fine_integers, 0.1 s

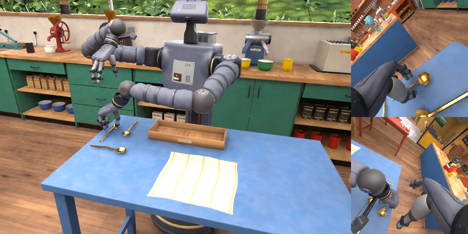R 466 -184 252, 0 0 -100, 100 0 0, 96, tips 15 -12 123, 24 105 124, 6 106 125, -10 40 66, -22 39 60. L 484 -170 26, 0 0 -100, -25 97 0, 34, tips 15 -22 124, 24 -72 125, 6 -72 125, -10 -40 66, -21 -39 60. Base. Camera 1194 577 533, -79 -45 -42, -51 86 2
46631,-18363,25152,-22223,-22199,2,9600,1504,-1230,12298,2366,10536,12435,603,10630,12534,-1013,3988,6639,-2154,3919,5995,48448,-16985,2638,-4035,31142,-34,3432,1502,-2230,12424,2360,-7173,12529,590,-7150,12534,-1011,-4045,6647,-2127,-3919,6003,0,0,0

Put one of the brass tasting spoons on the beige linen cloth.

46616,-18354,25152,-22222,-22197,2,9600,1492,-1200,12307,2374,10542,12433,543,10631,12533,-1040,4030,6719,-2128,3929,5991,48423,-16862,2120,-3763,31177,-32,3443,1513,-2290,12439,2375,-7131,12532,636,-7070,12487,-1014,-4044,6656,-2096,-3922,6010,0,0,0
